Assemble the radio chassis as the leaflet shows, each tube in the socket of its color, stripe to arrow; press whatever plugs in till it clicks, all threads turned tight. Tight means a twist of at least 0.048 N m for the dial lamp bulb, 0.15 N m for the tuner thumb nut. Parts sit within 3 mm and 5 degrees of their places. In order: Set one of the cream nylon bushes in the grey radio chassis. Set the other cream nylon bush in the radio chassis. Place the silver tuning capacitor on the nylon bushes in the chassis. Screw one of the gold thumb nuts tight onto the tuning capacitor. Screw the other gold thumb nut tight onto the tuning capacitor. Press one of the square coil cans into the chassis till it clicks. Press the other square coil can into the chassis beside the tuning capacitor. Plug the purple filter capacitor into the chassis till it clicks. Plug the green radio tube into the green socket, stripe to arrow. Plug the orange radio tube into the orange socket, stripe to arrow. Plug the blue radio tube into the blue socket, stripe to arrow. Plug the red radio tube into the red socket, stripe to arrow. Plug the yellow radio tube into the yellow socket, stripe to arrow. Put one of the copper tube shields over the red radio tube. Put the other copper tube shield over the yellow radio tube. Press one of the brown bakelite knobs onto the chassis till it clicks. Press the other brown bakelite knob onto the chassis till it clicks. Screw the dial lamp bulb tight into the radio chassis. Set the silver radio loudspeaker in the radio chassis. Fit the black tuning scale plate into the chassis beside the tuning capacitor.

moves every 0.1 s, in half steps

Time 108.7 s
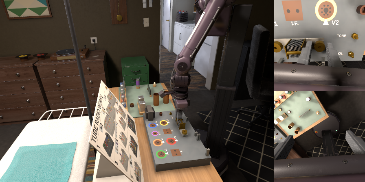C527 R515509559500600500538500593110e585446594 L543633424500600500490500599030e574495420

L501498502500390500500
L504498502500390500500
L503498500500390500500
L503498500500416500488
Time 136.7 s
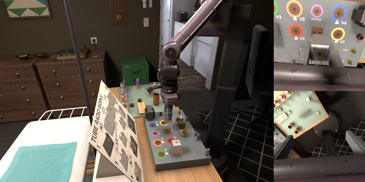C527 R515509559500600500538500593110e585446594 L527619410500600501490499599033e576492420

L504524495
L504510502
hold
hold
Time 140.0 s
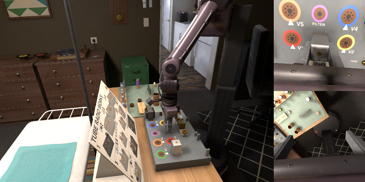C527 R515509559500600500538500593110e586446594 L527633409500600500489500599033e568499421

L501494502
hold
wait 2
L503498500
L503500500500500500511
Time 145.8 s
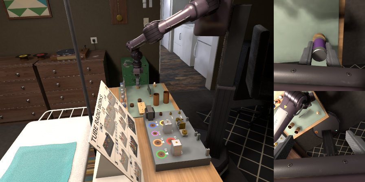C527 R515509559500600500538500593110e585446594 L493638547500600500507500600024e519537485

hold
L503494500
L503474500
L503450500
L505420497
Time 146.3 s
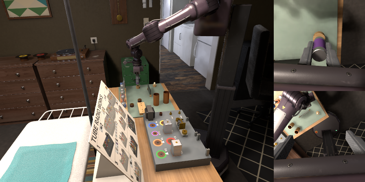C527 R515509559500600500538500593110e585446594 L493633547499600500507500600024e518535483

L505400487e487452472
L508402460e486428453
L513416432e495424435
L516440402e517448410
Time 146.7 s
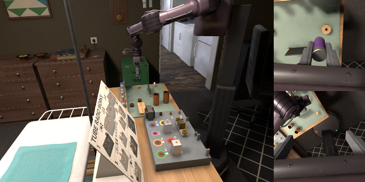C527 R515509559500600500538500593110e585446594 L494613538499600500507500600024e516522472

L520464383e534466400
L521482377e547476398
L519490378
L521496377
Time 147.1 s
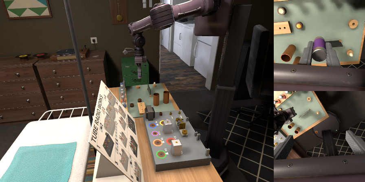C527 R515509559500600500538500593110e585446594 L498608511499600500507500600024e527516448

L521498377
L519496378
L519496378
L521496377
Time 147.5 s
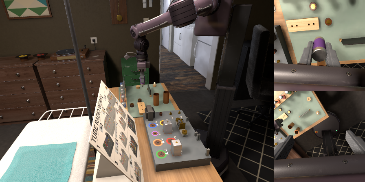C527 R515509559500600500538500593110e585446594 L502607484500600500507500600024e545511431

L520496376
L521496377
L518494377500498500500
L518494377
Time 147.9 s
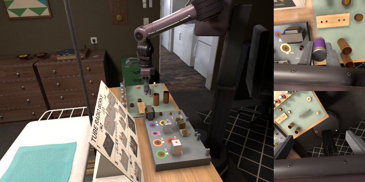C527 R515509559500600500538500593110e585446594 L506607456500600500507500600024e563505422

L519496378
L519496378
L521496377e533490494
L520504380e522494497
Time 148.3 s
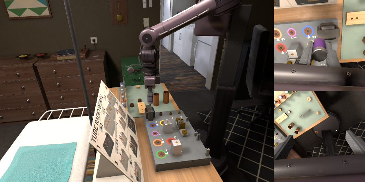C527 R515509559500600500538500593110e585446594 L509606428500600500507500600024e574501419

L519516388e504500499
L515540411
L510558439
L507558468
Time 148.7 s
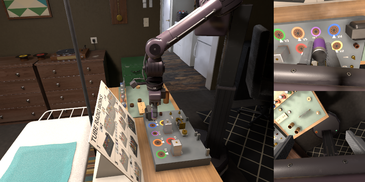C527 R515509559500600500538500593110e585446595 L512613409500600501507499600024e572502419

L503546490
L503528500
L505510504
hold
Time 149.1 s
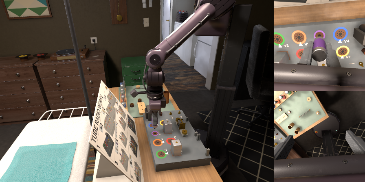C527 R515509559500600500538500593110e585446595 L512622407500600500507500600024e569503420

L504498502
hold
hold
L503514500
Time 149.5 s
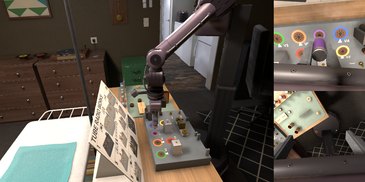C527 R515509559500600500538500593110e585446595 L512623407500600500507500600024e568503420

L503528500
L501530502
L503524500
L504516502
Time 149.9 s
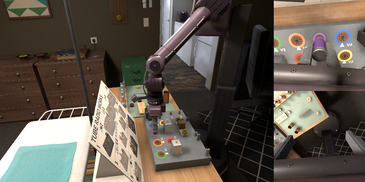C527 R515509559500600500538500593110e585446595 L512629406500600500507500600024e564506421

L504510502
hold
L503500500
hold
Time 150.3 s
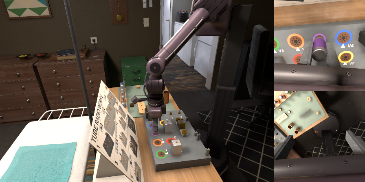C527 R515509559500600500538500593110e585446595 L512630407500600500507500600024e563506422

hold
L503510500
L503518500
L503524500
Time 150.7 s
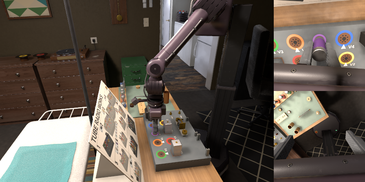C527 R516509560500600500538500593110e585446594 L512632407500600500506500600024e562507422

L501528502
L501530502
L501530502
L503528500
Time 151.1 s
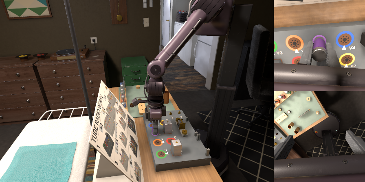C527 R516509560500600500538500593110e585446594 L512633407499600500506500600024e560508423

L503526500
L503516500
L503504500
L501500502
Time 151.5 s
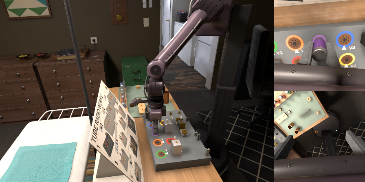C527 R515510559500600500538500593110e585446594 L512633407499600500506500600024e561507422

L501498502
L501496502
hold
hold
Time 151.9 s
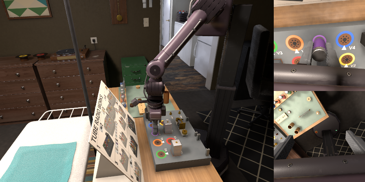C527 R515509559500600500538500593110e585446594 L512633407500600500507500600024e562507422

hold
hold
hold
L503494500
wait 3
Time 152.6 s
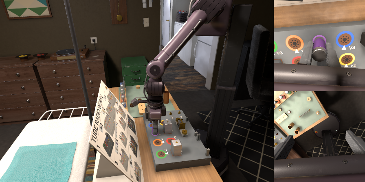C527 R515509559500600500538500593110e585446595 L512633407500600500507500600024e562507422

L501498502
L501502502500500500512
hold
hold
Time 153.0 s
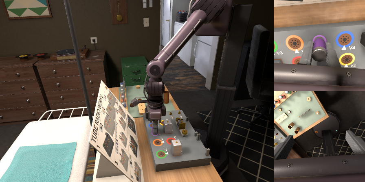C527 R516509559500600500538500593110e585446595 L512633407500600500507500600024e561507422

hold
hold
hold
L506492501
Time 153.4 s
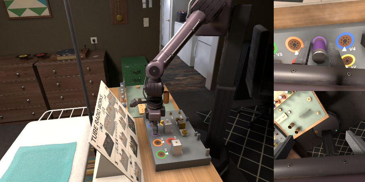C527 R515510559500600500538500593110e585446594 L512634407500600500507500600036e561507422

L506470501
L504448502500500500506
L504428502
L502420506e541484488
